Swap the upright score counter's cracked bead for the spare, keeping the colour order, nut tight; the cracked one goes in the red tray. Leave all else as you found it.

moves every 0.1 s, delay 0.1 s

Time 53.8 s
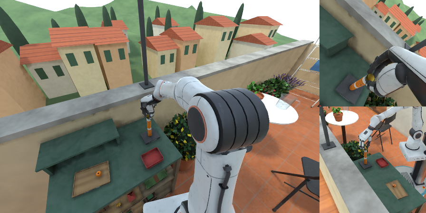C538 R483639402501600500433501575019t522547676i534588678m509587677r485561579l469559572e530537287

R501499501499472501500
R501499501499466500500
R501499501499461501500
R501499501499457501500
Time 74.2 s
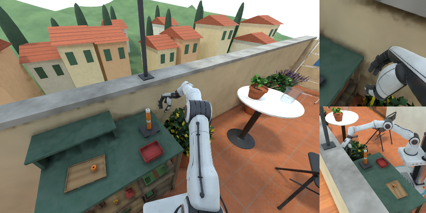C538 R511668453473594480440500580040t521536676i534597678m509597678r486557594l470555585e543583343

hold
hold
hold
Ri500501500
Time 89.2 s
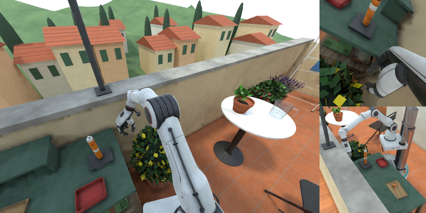C538 R446675396519598507409520464013t521542676i531591678m501561606r484557594l469556585e505565325

R501499499
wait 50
Rt500491500i498508500
Ri498509500
hold
Ri499502500
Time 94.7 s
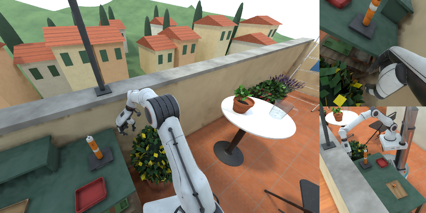C538 R446675396519598507409520464023t521535677i531598678m501561605r484557594l469556585e505565325

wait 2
Rt500503500i499503500m500501500r501500500
Rt500509500i499497500
Rt500511500i499493500
Rt500504500i499493500
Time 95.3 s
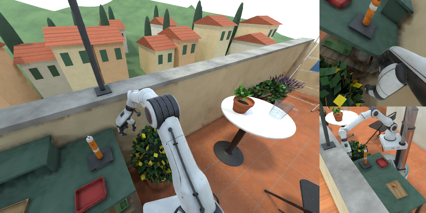C538 R446675396519598507409520464024t521536676i530603678m501562605r484557594l469556585e505565325

Rt500503500i499493500
Ri499492499
Rt500502500m500501501
Ri499492499
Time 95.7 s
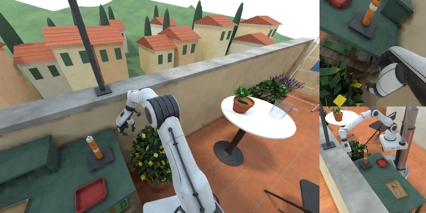C538 R446675396519598507409520464016t521543677i530599679m501561605r485557594l469556585e505565325

Ri499493500
Ri499493500
Ri499503499r499500500
Rt500505499i499499498m500501500r499500499l501500499
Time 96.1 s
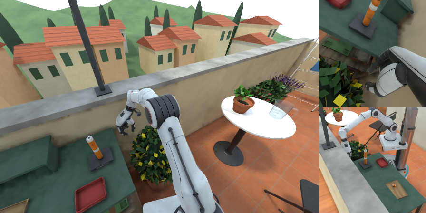C538 R446675396519598507409520464013t521544677i531595679m501561604r485557594l469556585e505565325

Rt500501500i498500499m500501501r499500500l501500500
Ri498495500
hold
Ri499494500l501500500
Rt500499500i499493500
Rt500502499i499502499
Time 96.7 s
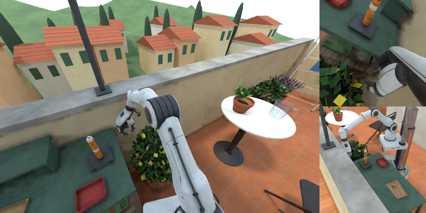C538 R446675396519598507409520464011t521545676i531595679m501560604r484557594l469556585e505565325

Rt501508498i500496498m500502498r500501497l501500497
Rt501513496i500490496m500500496r500500496l502501496
Rt501512497i501489497m500499495r500500496
Ri500493498m500499495r500501496l501501496
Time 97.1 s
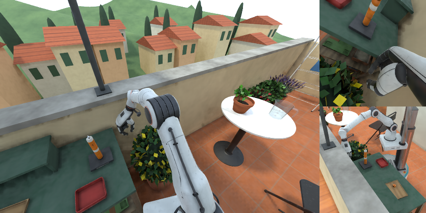C538 R446675396519598507409520464000t522555674i531589676m501561601r484557591l469556582e505565325

Rm500499495r500501496
Ri498500500m500500495r500501496l501501497
Ri497500500m500500495r500501496l501501497
Rt499485504i495511503m500502510r500500507l501498507
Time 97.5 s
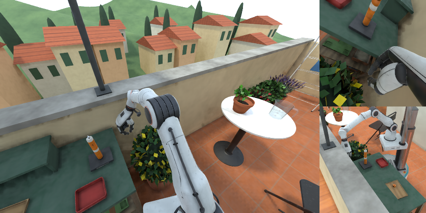C538 R446675396519598507409520464000t522559673i530585675m501560595r484558586l469558578e505565325

Ri495505503
Rt499492502i496508502m500502509l501498506
Rt500505498i498494498m500502500r500501498l501501498
Rt500498500i497498499m499502504r500500501l501500500
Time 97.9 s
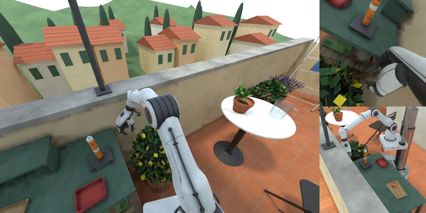C538 R446675396519598507409520464010t521547676i527597678m502560602r484557593l469555584e505565325

Ri498493500m499502504
Rt500494502
Rt500497501i498495500
Rt501506499i499496498m500503502r500500499l501500499
Rt501512497i500490497m500502499r500500496l501501496
